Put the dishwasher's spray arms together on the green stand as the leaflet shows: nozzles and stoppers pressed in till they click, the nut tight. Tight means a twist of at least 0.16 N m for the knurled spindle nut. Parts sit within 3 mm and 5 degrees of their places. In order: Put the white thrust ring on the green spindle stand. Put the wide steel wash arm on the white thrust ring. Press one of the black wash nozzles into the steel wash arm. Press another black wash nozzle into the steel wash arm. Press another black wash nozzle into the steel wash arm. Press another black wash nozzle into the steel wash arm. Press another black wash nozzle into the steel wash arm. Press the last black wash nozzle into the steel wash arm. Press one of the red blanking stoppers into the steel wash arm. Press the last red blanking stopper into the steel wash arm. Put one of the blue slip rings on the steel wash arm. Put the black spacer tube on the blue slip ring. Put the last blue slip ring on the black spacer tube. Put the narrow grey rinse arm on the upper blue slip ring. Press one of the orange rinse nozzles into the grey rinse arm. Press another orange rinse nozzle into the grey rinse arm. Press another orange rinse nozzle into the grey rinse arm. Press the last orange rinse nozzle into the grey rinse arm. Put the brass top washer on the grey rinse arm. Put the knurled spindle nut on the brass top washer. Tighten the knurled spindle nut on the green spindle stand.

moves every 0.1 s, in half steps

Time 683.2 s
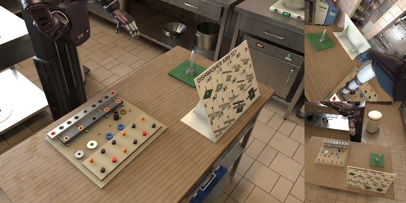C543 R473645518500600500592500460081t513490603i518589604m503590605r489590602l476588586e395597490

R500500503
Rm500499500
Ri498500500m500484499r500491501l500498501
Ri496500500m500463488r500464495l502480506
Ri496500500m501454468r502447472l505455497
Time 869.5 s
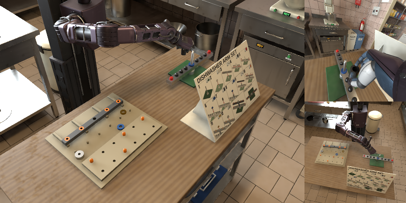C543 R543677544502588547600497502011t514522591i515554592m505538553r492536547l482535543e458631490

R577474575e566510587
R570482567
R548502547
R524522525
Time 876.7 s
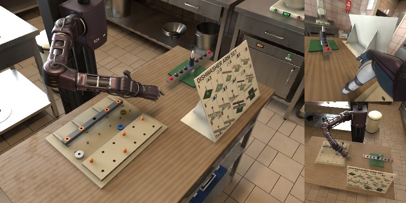C543 R501703480518586548598482496059t512490603i512587605m505537562r492534555l482532550e407657462

R430516413501500496500
R430516413501500496500
R432516414499502494500e450510504
R433518415499502494500e463506503
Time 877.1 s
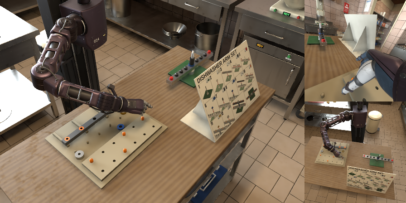C543 R487706462522585548597478494059t512490603i512587605m505537562r492534555l482532550e395661462

R437518420501502496500
R450526439501502496500
R468532462
R486524482
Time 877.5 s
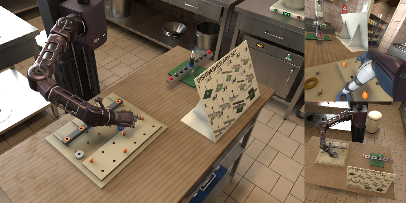C543 R478712451525584549597476493059t512490603i512587605m505537562r492534555l482532550e391663463

hold
hold
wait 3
R502498504
hold
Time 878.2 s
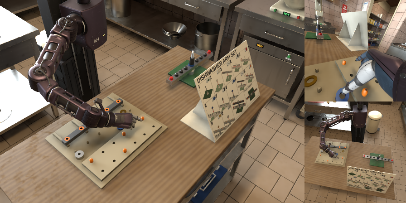C543 R478712450524584549597476493059t512490603i512587605m505537562r492534555l482532550e391664463

hold
hold
R502516504
R505532504
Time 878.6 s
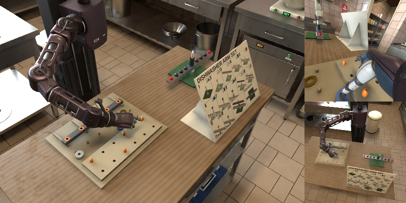C543 R478713451524584549597476493059t512490603i512587605m505537562r492534555l482532550e392664463

R505536504
R502528504e508526503
hold
R496506505
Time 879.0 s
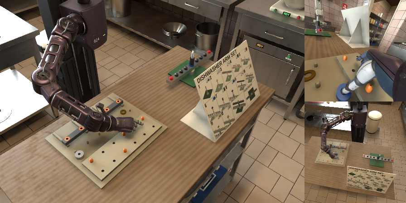C543 R479719451524584549597476493059t512490603i512587605m505537562r492534555l482532550e393669463

R491498513
R482498522
R475498528
R473498527
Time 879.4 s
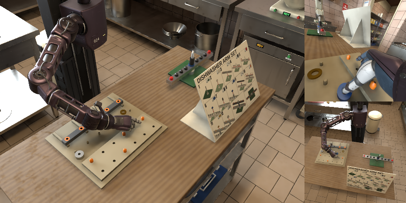C543 R476719454524584549597476493059t512490603i512587605m505537562r492534555l482532550e389667464

R478498524
R486498517
R493492510
R496484505
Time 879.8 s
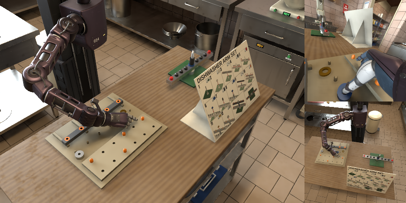C543 R472719457524584549597476493059t512490603i512587605m505537562r492534555l482532550e384666464

R500470503
R500460503
R500470503
hold
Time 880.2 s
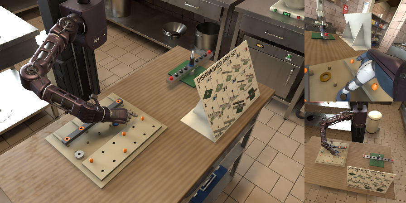C543 R472713457524584549597476493059t512490603i512587605m505537562r492534555l482532550e383663464

hold
hold
R486492505501506508500t500508500i500492499
R471486506501514516500t500513496i500488493
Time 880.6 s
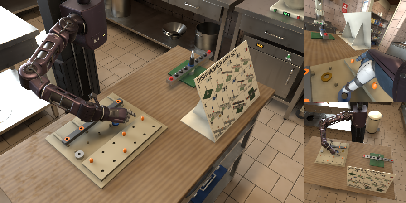C543 R470712458523584548597479491051t513495604i512581605m505537562r492534555l482532550e382663465

R457494508502520524500t500515489i500487489
R451512509504522525500t500512487i500490488
R460528508504518522500t500506495i500499499
R474534506504512515500t500503500i501497499m500500499r500500499l500501499
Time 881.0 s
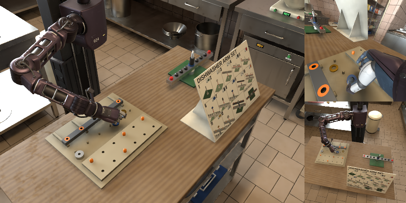C543 R462715459516586548597494477032t513509593i512571595m505537562r492534555l482532550e374658466

R488526503501504508500t500501498i500501499m500499500r500500501l500501500
Rt500502498i500497497m500500499r500500499
Rt500505498i500496498m500500498r500500498l500500498
Rt500499500i500501500m500500501r499500500l500499500
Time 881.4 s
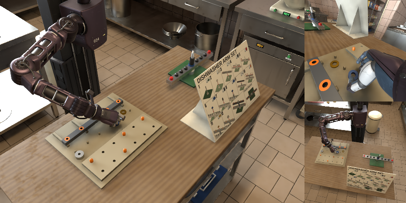C543 R461717459515586548597497477026t513513592i513566592m505537561r492534554l482533549e374659467

Rt500503499i500498499m500500501r499500500
R502510501t500498499i500501499r500500501l500500501
R503528502t500499499
R503540502
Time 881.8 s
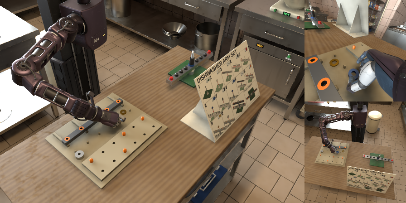C543 R461721459514586548597497477028t513511591i513567592m505536562r492534555l482533550e375659466

R500538503
R500528503
hold
hold
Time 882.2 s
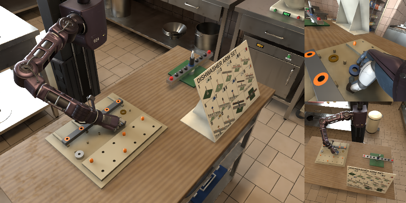C543 R461725459515586548597497477028t513511591i513568592m505536562r492534555l482533550e377661466

hold
R500502503t500504500i501495500
Rt500505500
Rt500505500i501495500
Ri501495500
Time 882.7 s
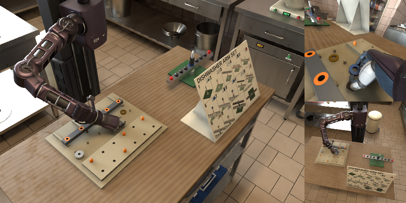C543 R461725459514586548597497477022t514515591i514563592m505536562r492534555l482533550e377662466

Ri500495500
Rt499502500i500495500
Rt499497500i500495500
Ri501495500
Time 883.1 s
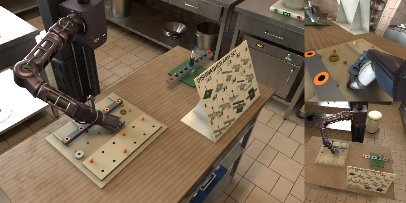C543 R461725459514586548597497477018t514516590i514557592m505536562r492534555l482533550e377662466

Rt499502500i500499499
Rt500507499i500498498m500500499r500500499l501500499
Rt500510499i501496498m500500497r500500497l501500498
Rt500507499i501494498
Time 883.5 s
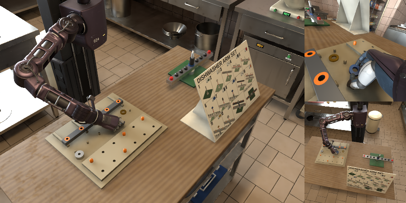C543 R461725459514586548597497477016t514518590i514557591m505537561r492534554l482533549e377662466

R502498501t500504499i501495498m500500497l501500498
R502482501t500505499i501494498m500500497r500500498l500500498
R504462505t500504498r500500498
R512444514t500501499i501496499m500500497r500500498l500500498
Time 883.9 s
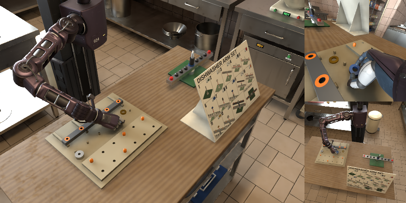C543 R461722459514586548597497477015t514519591i515557592m505537557r492533551l482533546e376660466

R524438525r500501498l500501499
R544436544r500501499
R560438563t500502499i500495498
R571440576t500503499i500494498m500501500r500501499l500501499
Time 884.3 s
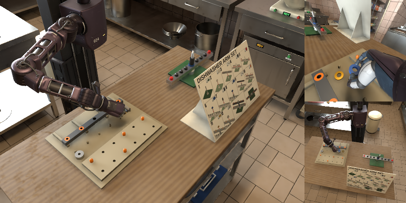C543 R469710467514587548597497477015t514519591i515557592m505537555r492534550l482534545e377659466

R574440578t500504499m500501499
R573440577t500505498i501493497r500501498l500501498e555496485
R574440575i501492497m500500498
R574442575t500506498
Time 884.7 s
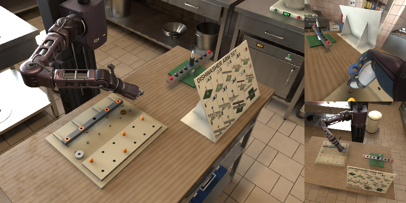C543 R483698482514587548597497477015t514519591i514557592m505538554r492535548l482535543e388658463

R574444578r499501499
R575448581
R576452582
R578458583e597486506
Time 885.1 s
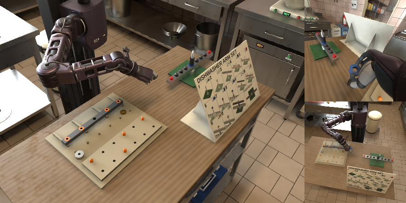C543 R499688497514587548597497477015t514519591i514557592m505537553r491536547l482535543e406657461

R579462582t500503498i501494498e599480513
R580468585t500501499i501496499m500500501r500500501
R580474585i501495499m500500502l501499501
R581480586t500502499i501494498
